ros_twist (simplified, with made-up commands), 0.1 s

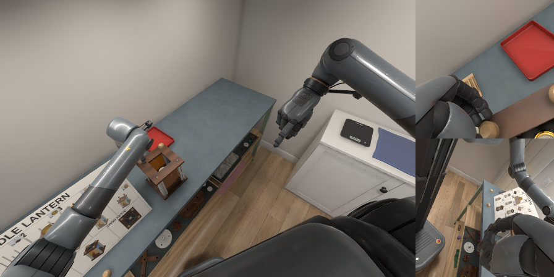R 368 -393 406, -2 -3 -100, -17 98 -3, 0, tips 35 77 94, 30 110 121, 6 40 65, -13 37 60. L 596 103 202, -25 -19 -95, -77 -56 31, 31, tips 17 -23 123, 26 -71 125, 6 -70 125, -13 -40 66. Base. Camera 123 -28 799, 61 -23 -76, -35 -94 0

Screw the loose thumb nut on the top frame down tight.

right_twist: {linear: {x: 0.000, y: 0.000, z: 0.000}, angular: {x: 0.00, y: 0.00, z: 0.00}}
right_gripper: {position: 0.000}
right_thumb: {thumb_x: 0.000, thumb_y: 0.000, thumb_z: 0.000}
right_index: {index_x: 0.000, index_y: 0.000, index_z: 0.000}
right_middle: {middle_x: 0.000, middle_y: 0.000, middle_z: 0.000}
right_ring: {ring_x: 0.000, ring_y: 0.000, ring_z: 0.000}
left_twist: {linear: {x: 0.000, y: 0.000, z: 0.000}, angular: {x: 0.00, y: 0.00, z: 0.00}}
left_gripper: {position: 0.031}
left_thumb: {thumb_x: 0.000, thumb_y: 0.000, thumb_z: 0.000}
left_index: {index_x: 0.000, index_y: 0.000, index_z: 0.000}
left_middle: {middle_x: 0.000, middle_y: 0.000, middle_z: 0.000}
left_ring: {ring_x: 0.000, ring_y: 0.000, ring_z: 0.000}
cmd_vel: {linear: {x: 0.000, y: 0.000}, angular: {z: 0.00}}
